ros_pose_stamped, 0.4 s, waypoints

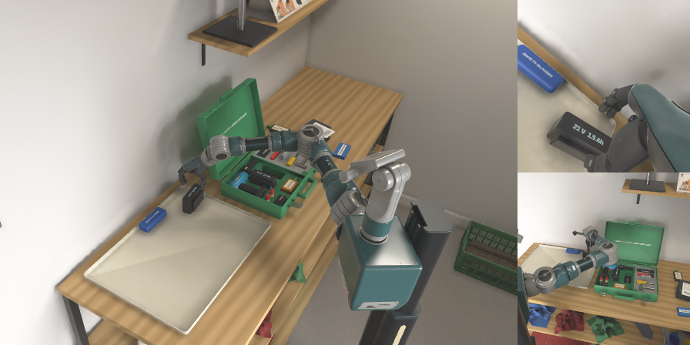R 555 -534 118, 0 0 -100, 89 -45 0, 63, tips 15 8 124, 24 86 125, 7 86 125, -10 40 66, -21 39 59. Base. Camera 489 841 1284, -10 -77 -62, -99 8 7
pose: {position: {x: 0.5552, y: -0.5342, z: 0.1181}, orientation: {x: -0.851, y: -0.524, z: -0.002, w: 0.001}}
gripper: {position: 0.0629}
thumb: {thumb_x: 0.0149, thumb_y: 0.0077, thumb_z: 0.1244}
index: {index_x: 0.0238, index_y: 0.0857, index_z: 0.1255}
middle: {middle_x: 0.0067, middle_y: 0.0855, middle_z: 0.1254}
ring: {ring_x: -0.0097, ring_y: 0.0403, ring_z: 0.0657}
little: {little_x: -0.0215, little_y: 0.0395, little_z: 0.0591}
base: {forward: 0.0000, left: 0.0000, turn_left: 0.000}

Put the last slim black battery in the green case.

pose: {position: {x: 0.5541, y: -0.5349, z: 0.0779}, orientation: {x: -0.849, y: -0.528, z: -0.003, w: 0.001}}
gripper: {position: 0.0628}
thumb: {thumb_x: 0.0149, thumb_y: 0.0078, thumb_z: 0.1244}
index: {index_x: 0.0238, index_y: 0.0852, index_z: 0.1253}
ring: {ring_x: -0.0098, ring_y: 0.0403, ring_z: 0.0658}
little: {little_x: -0.0212, little_y: 0.0396, little_z: 0.0590}
base: {forward: 0.0000, left: -0.0001, turn_left: 0.000}
